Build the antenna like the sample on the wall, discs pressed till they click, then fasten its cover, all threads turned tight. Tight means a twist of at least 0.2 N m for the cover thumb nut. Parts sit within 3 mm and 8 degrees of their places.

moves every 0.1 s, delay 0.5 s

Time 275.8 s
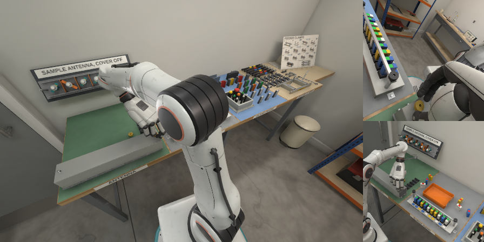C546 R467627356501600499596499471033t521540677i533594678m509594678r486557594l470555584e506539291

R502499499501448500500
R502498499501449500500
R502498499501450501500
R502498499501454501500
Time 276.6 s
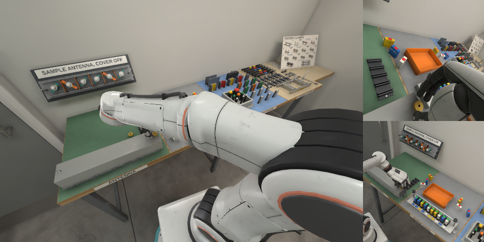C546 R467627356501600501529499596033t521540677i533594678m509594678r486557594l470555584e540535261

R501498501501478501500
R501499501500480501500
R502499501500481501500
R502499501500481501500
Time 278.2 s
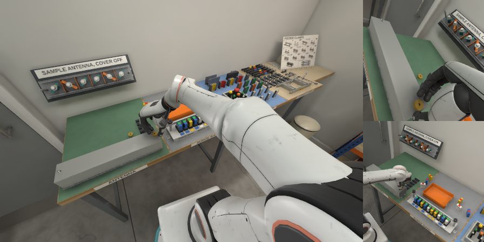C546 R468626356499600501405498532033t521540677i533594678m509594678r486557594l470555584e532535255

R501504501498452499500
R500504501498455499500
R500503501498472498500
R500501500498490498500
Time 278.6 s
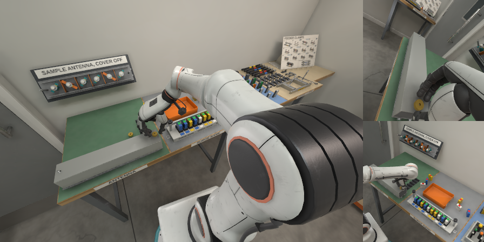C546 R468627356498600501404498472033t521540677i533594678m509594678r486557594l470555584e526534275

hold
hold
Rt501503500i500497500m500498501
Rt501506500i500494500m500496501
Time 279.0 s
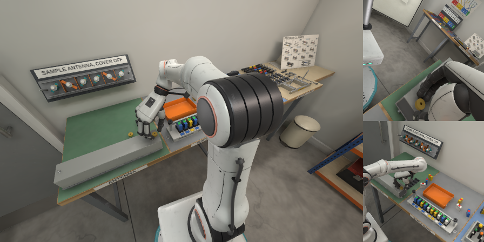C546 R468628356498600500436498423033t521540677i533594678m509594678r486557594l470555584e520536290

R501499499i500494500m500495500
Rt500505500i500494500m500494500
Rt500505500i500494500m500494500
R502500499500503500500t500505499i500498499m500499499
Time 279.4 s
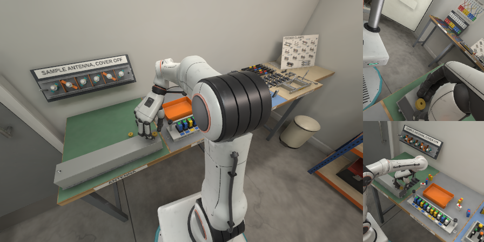C546 R468629356499600498439498421033t521540677i533594678m509593678r486557594l470555584e519537294

R502500499501521500500t500502499i500497499m500497498
R502500499501540500500t500506498i499496499m500495498r500500498l500500498
R502499499501549501500t501510497i499494498m499493497r500500496l500500496
R502499499501551501500t502511497i499493498m499493498r500500496l501500496
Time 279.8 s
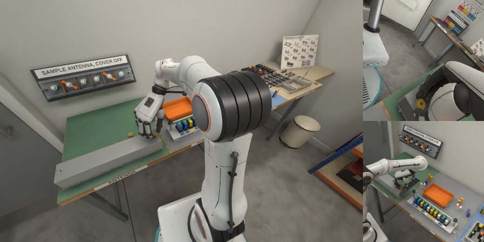C546 R468629356499600498439498421020t522546677i534587679m509588679r486557594l470555584e519537294

R502499499501548501500i499494498r500500496l501501496
R502498499502544501500m500494498r500500496l501501496
R502498499502539501500r500501496
R501499499502533501500r500501496l500501497
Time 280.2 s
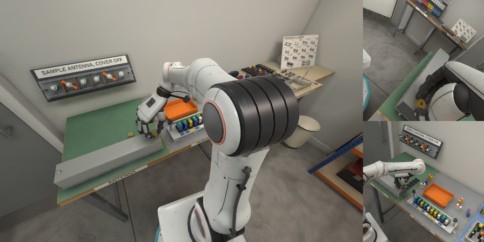C546 R468629356500600498409499460017t521548676i534585678m509587678r486557592l470556582e524534281

R501499500502530500500i498493498r500501496l500501497
R501498500502527500500
R501499500502525500500r499501497l500501497
R502499500502522500500
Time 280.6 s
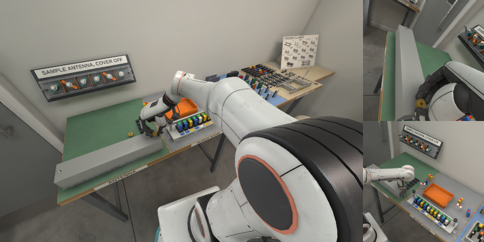C546 R468629356498600498403499526016t521549676i534585678m509587678r486557586l470557577e531535259

R501498500501520500500r500502498l500501498
R501499501501519499500
R501499501501519499500r500502499
R501498500501519500500
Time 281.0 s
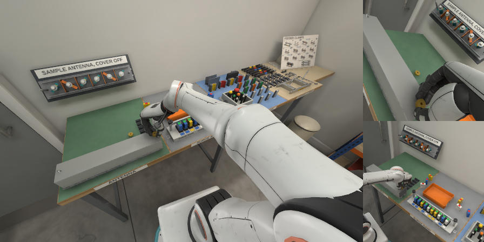C546 R468629356498600499419499559016t522548676i534585678m509586678r486558583l470558574e536537250

R501499500500519500500
R501499501500519500500
R501499501500521499500
R501498501500523499500
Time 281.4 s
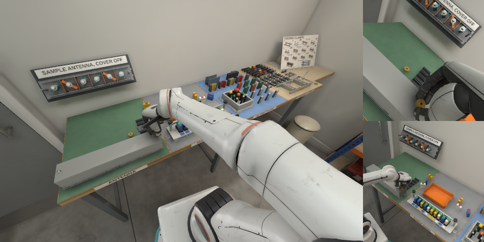C546 R468629356499600501445499583016t522548676i534585678m509586678r486560580l469559572e543539245

R501499501501526499500
R501499501501530499500
R501498501500533499500
R501499502500540500500
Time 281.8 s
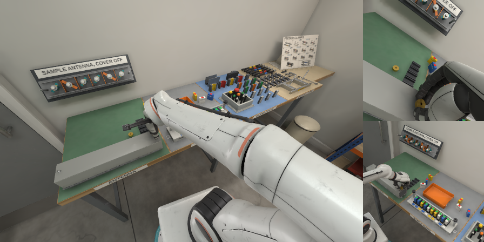C546 R468629356498600501472499596016t522548676i534585678m509586678r486560580l469559572e547539248

R501499502500547500500t499511497m500497499r499501499l500501500
R500499502499550499500
R500499502498552499500
R501499502498553499500
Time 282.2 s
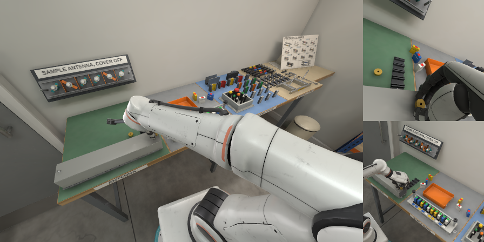C546 R468629356499600502516498599016t523548677i534585678m509585678r486560580l469559572e544536257

R502500501498553499500t503513496i499495498
R502500501498551500500
R502500501498548500500
R502500501498532500500t504512497
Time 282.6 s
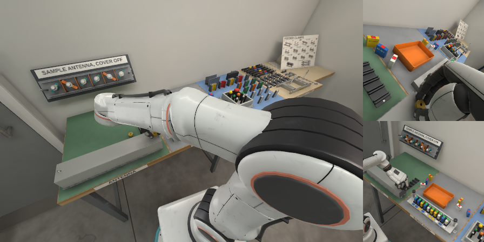C546 R467629356500600503573498569016t520547677i534584678m509585678r485561580l469560572e530534269

R502499500499512500500
R502499500
hold
Rt505511498i499496499
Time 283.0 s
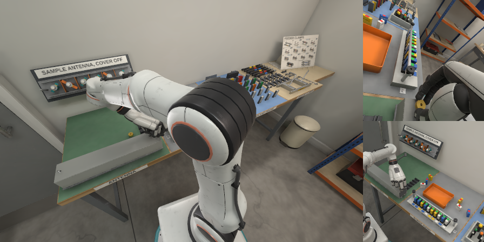C546 R467629356502600501599498488016t519547676i534583678m509585678r485561579l468560572e508538288

Rt502504499i500498499m500499499
Rt500499500i500501500m500501500
Rt500499500m500501500
Rt500498500i500502500m500502500
Rt501498500i500503500m500503500
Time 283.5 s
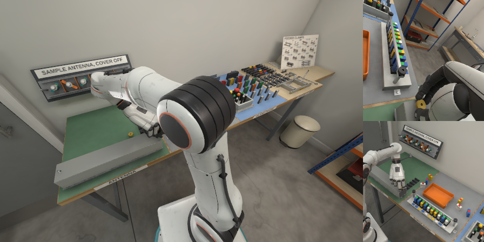C546 R467629356502600501597498477016t519547676i534583678m509586678r485561579l468560572e506539290

Rt501496500i500505500m500505500r500500501l500500501
R501499499t502495500i500507500m500505500r500500504l500499502
Rr500499506l501498504
Rt502498500r500497510l502497508
Rt501500500l501498505
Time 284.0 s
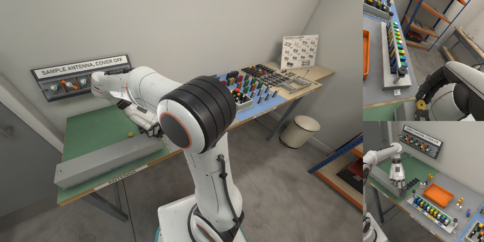C546 R467629356502600500597498477020t518545677i534585678m509587678r485561579l468560572e506539290

Rr500499503l501497505
R501499500500499500500r500500503l501498504
R500498499500485500500
R500497498500467500500
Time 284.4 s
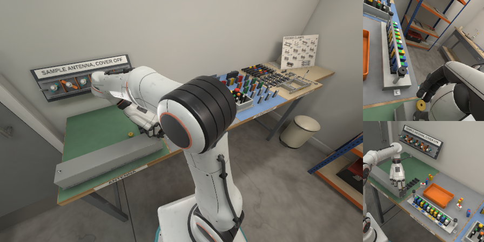C546 R467629356502600500597498477032t520540677i534592678m509593678r485561583l468559574e506539290

R500498498500458500500r500499502l500501501
R501501498500458500500r500499501l500501501
R501501499501472500500
hold
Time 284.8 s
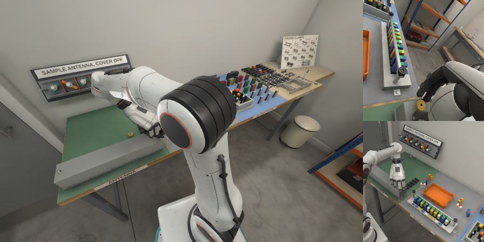C546 R467629356502600500598498478032t521539677i534593678m509593678r486558591l470555582e506539290

hold
R500499500500500501500
hold
R502500500500500500500
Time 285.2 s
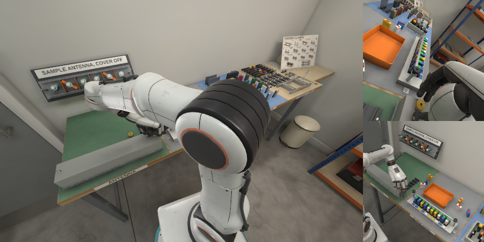C546 R467629356502600500592498538032t521539677i534593678m509593678r486557594l469555584e517535278

Rt500502500m500498500
R501500499t500506500i500494501m500495500
R500500498i500490500m500495500
Rt500505500i500495500m500495500
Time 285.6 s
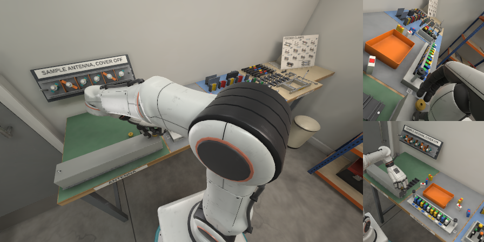C546 R467629356501600501590498543032t521539677i534593678m509593678r486557594l469555584e518535278

Rt500505500i499498500m500495500
Rt500502499i499497499m500499499
Rt501512496i498491497m500495497r500500498l501500498
R501501500t503523492i498485495m500489495r500500496l501501496
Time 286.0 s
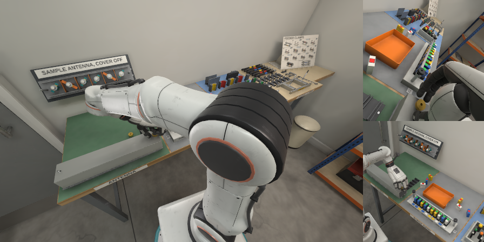C546 R467629356501600501590498543028t521542677i534592678m509591678r486557594l469555584e518535278

Rt503527491i497484495m499487495r500500496
R501500500500508500500t503525491m499489495r500500496l501501496
R501500500499518500500r500500496l501501497
R501500500499523500500t505528490i497485495m500488495r500501496l501501497
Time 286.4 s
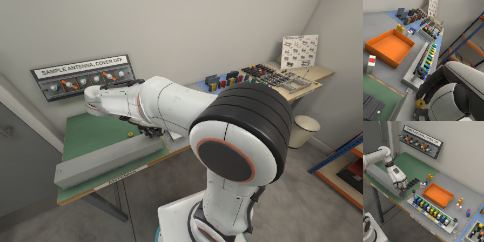C546 R467629356501600501590498543020t521546677i534587679m509587678r486557594l469555584e518535278

R501500499500524500500t505524492i498486495m500489495r500501496l500501497
R501500499500524500500t507526491i498486495m500487495r500501496l500501497
R501500499499525500500t508528490i497485495m499486494r500501496l500501497
R501500499499524500500t509527490i497487495r500501496l500501497
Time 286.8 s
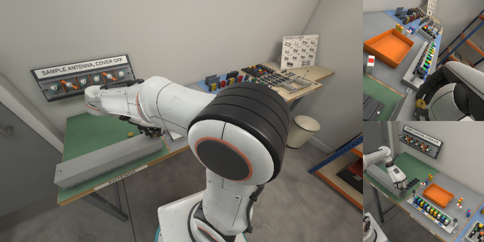C546 R467629356501600501594498535016t519548676i534585678m508586677r486557589l470557579e515535280

R502500499499523500500t509526491
R502500499500524500500t510524492m499488495r499502498
R502499499500524501500t511524492i496488496
R502499499500524501500i496489496r499502499
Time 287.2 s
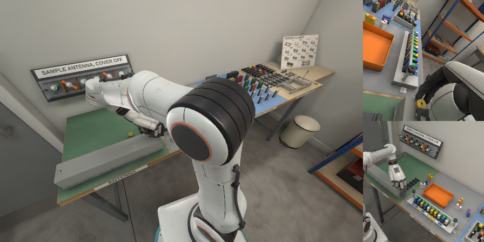C546 R467629356502600501600498499016t517548676i535584678m509587678r486558584l470558575e508538287

R502499500499524500500t511523492
R501499500499524500500t511523492r500501499
R501500500500523501500
R501499500500516501500m500486494
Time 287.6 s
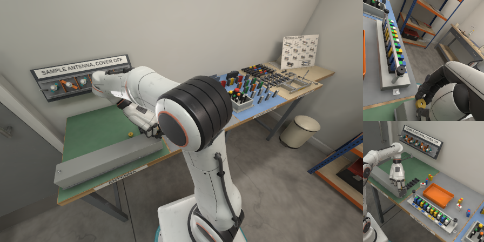C546 R467629356502600500593498464013t516550675i535583677m508586677r486560580l469559573e504540294

hold
R501499499t511524491i497488496m500485493
hold
R501499499500501500500
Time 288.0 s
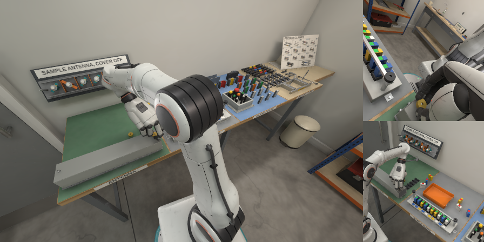C546 R467629356502600499577497436014t517550675i534583677m508587678r485561580l469559573e503542298

R501499500500509500500
R501499500501518500500t512524491
R502499500501523501500
R502499500500523501500
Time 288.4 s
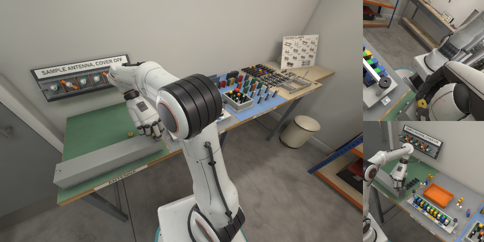C546 R467629356502600498568498427014t518550675i534582677m508587678r486561580l469559573e503542300

R502499500500523501500t513525492m500483493
R501499499500523501500
R501499499500516501500t516525491
R499499499500507501500t507521492i498493497m499483493
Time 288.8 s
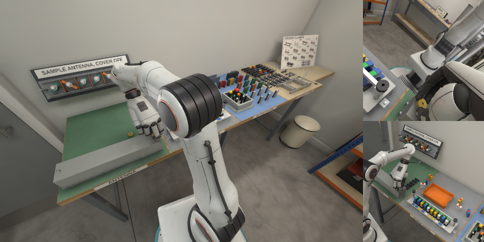C546 R467629356502600499554498416014t518550675i534582677m508588678r486561580l469559573e504542301

R499499499t503518493i498495498m499485494
Rm499483493
hold
Rt502520493i499494498m500481492
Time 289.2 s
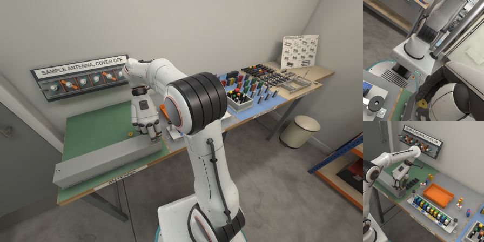C546 R468629356501600498527498404012t523551675i533579677m509589678r486561580l469559573e507542303

hold
Rt501513496i499497499m500488496
Rt500502500i499500500m499498500
Rt500499500i500501500m499501500
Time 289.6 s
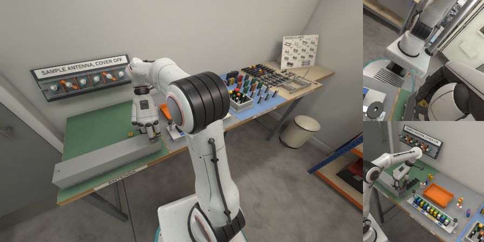C546 R468629356501600498522498402011t525552675i533578676m508589678r486561580l469559573e507542303

Rt501499500i500502500m500501500
Rt501499500i500503500m500502500
Rt501498500i500503500m500502500
Rt499493500i500511501m500506500r500499502l500499502
Rt498492500i500513501m501506499r501495505l501496504
Rt497494500i500511501m501503499r500497508l501497507
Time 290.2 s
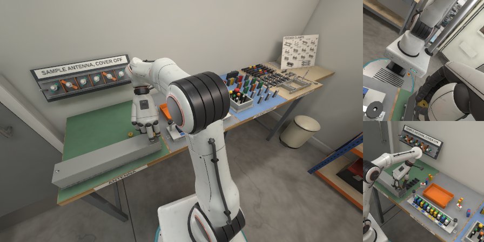C546 R467629356500600498522498402014t524549676i533579677m507590678r486561580l469559573e507542303

Rt498497501i501504501m501498500r500499505l501499504
Rt498498500i501500500r500500503l501500503
R501499500t499498501m500497500r500500503l501500502
R500498499500492500500t499498501i500499500l500500502
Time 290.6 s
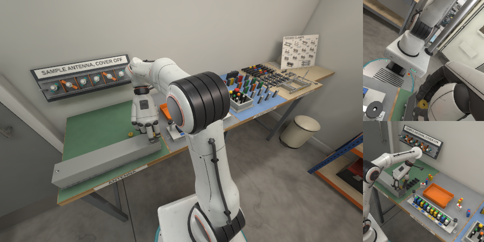C546 R467629356500600498521498402025t524545676i533587677m508595678r486560581l469558574e507542303

R498497498500474500500r500500503l500500503
R496497497500458500500r500500503
R497498497500450499500t500501499r500500503l501500503
R500499498500450499500r500500503
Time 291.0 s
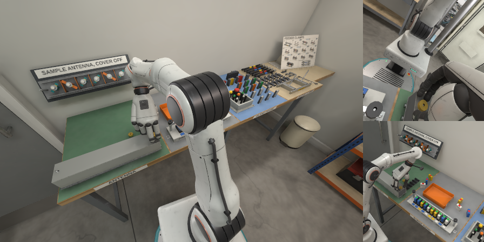C546 R467629356501600498521498402032t522540676i534593678m509594678r486557588l470555580e507542303

R500500499501452499500
R500501498501460499500
R501500498500479499500
hold
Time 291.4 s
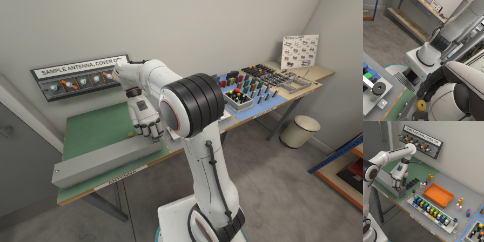C546 R466628355501600498570498429033t521539677i534593678m509593678r486557592l470555583e504542299

hold
R501500500
R500500500t500503500i500495500m500496500
R499500499t500509500i500490500m500490500
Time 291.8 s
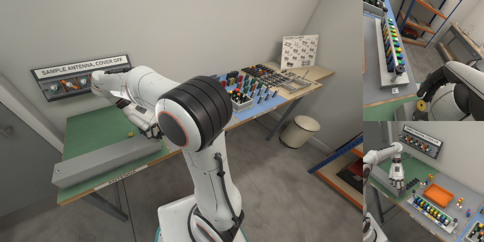C546 R466629355502600499597498476032t521540676i534593678m509593678r486557594l470555584e505539291

R498500499t500511500i500489500m500489500
Ri500494500m500495500
Rt500502499i499497499m500498499r500500499
Rt502517494i497490496m500490495r500500497l500500497
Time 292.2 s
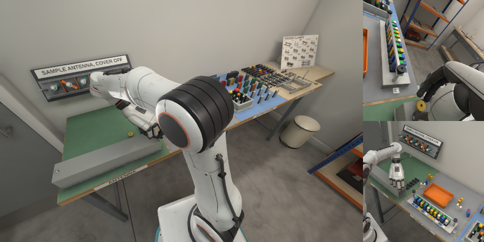C546 R466629355502600499597498476032t522540676i534593678m509593678r486557594l470556584e505539291

Rt503531487i496483493m499483491r500500496l501500496
Rt504537484i496480492m499480490r500500496
R501499499501503501500t505537484r500500496l501501496
R501499499501511501500i497480492r499500496
R501499499500518500500t506537484m499480490r499500496l501501497
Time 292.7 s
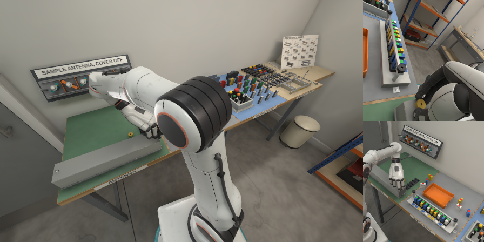C546 R465629355502600499597498476018t522547677i534585679m509587679r486557594l470555584e504539291

R501499499499520500500i496481492r500501496l500501497
R501499499500520500500
R501499499500520501500t509535485i495483493r500501496l500501497
R501499498500520501500
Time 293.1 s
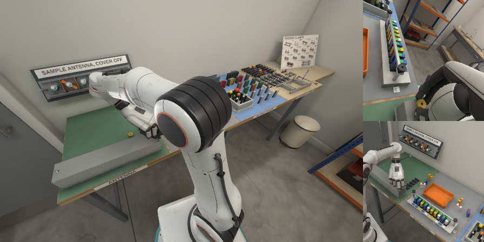C546 R465629355502600500597498475015t521549676i534584678m509586678r486557589l470556580e505539291

R501499498500520501500t512535486i496484494r499501497l500501498
R500499497499517501500t510535485m498476489r499502498l500501498
R499499497499509501500t510536484
hold
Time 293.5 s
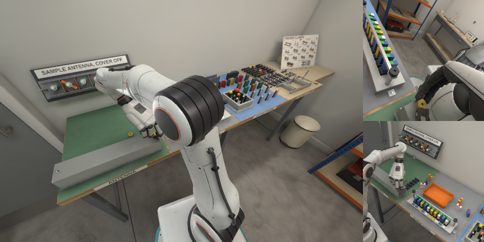C546 R466629356502600500584498446015t517549675i534582677m509588678r486558584l470558576e502541297

Rr500502499
hold
R498499497500504500500
R498499497500511500500
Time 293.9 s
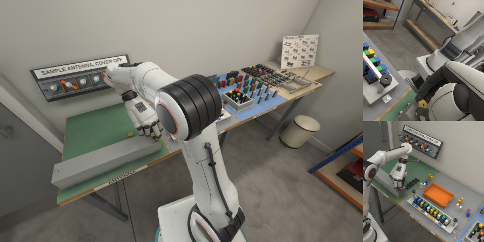C546 R466629356502600499569498428014t519549675i533580677m509588678r486559581l469559573e503542299

R499499497500514501500
R500499497500510501500
Rt512535486
hold
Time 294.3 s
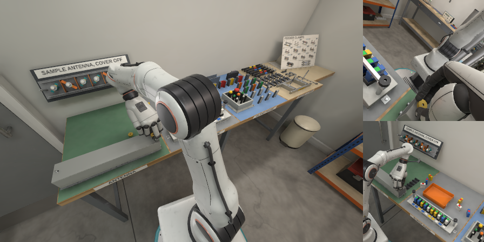C546 R466629356502600499568498426014t519549675i533580677m508588678r486561579l469559572e503542300

R499499497
R499499497500504500500t512534486m500478489
R499499497500513500500
R500499497500521501500t513533486i497486494
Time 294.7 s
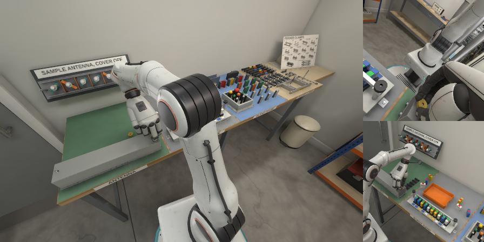C546 R466629356502600499557498418013t518550675i534581677m507587678r486561579l469559572e503543301

R500499497500524501500
R500499497500521501500
R499499497500512501500
Rt518533486m501477489
hold
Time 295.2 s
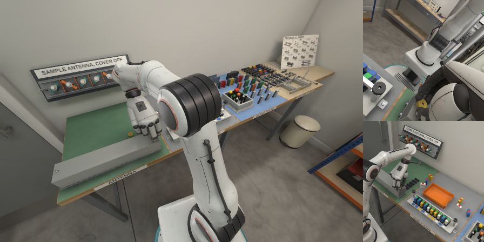C546 R466629356502600499550498413013t518550675i534581677m507587678r486561579l469559572e504543302

hold
R499499498500512501500t519534486
R500499498500521501500
R499499498500516501500t520534486m498476488
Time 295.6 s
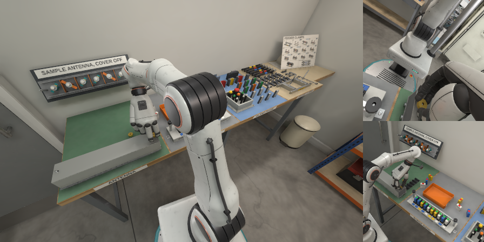C546 R466629356502600498526498403012t515550675i535579676m507587678r486561579l469559572e506543303

Rt510531487i496490496m498475488
Rt499526489i497490496m498473487
Rt496524490i498489496m499476488
Ri498489496
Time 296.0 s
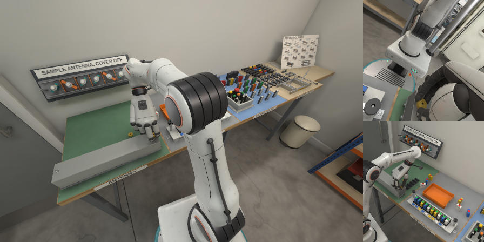C546 R466629356501600498516498401013t516550675i535579676m510588678r486561579l469559572e508542303

Rt496525490m500477489
Rt495523491i498491497m498479491
Rt494521492i498492497m498481491
Rt493519493i498494497m499482491
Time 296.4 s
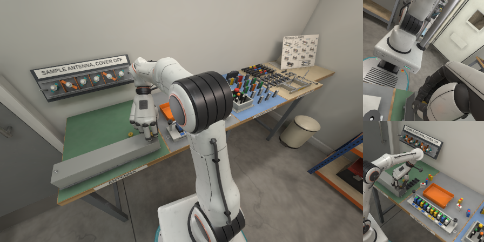C546 R466629355501600498507498400000t534558673i532574675m508584677r486561579l469559572e508542302

R500497499t496511497i499497499m500489496
R500491499t500502499i500499500m500498499
R501487499t501500500i501501500m500501500
R501490499t501499499i500501499m500501499
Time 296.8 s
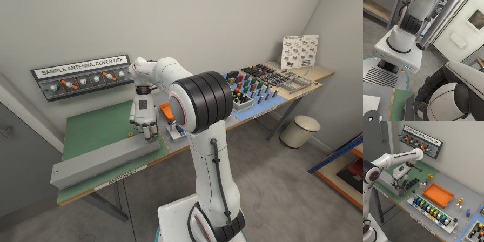C546 R466629355500600498506498400000t533556674i532573675m508583677r486561579l469559572e509542302

R501497500t498496500i501506500m500505500r500499502l500499502
Rt494494501i501509501m501503500r500498506l500498505
Rt492494502i501509502r500498505
Rt493491502i500510502m501505501r500498509l501498507
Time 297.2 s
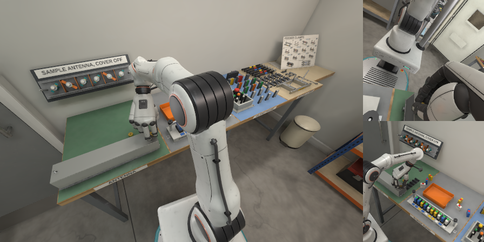C546 R466628355500600498506498400002t532555675i532574676m508584678r486561579l469559572e509542302

Rt495490501i500510501m500507500l501500505
Ri500508501r500499507l500500504
Rm500503500r500500503l501500502
Rr500500502l501500502
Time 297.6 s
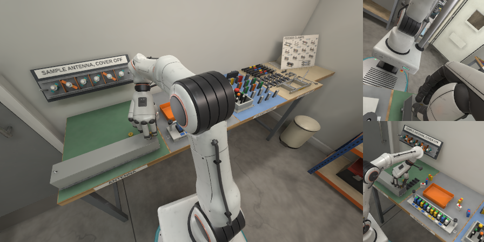C546 R466626355500600498506498400012t528551675i533581676m509586677r486559584l469557576e509541302

Rl501500502
R501498499l500499502
hold
R501500499500494500500
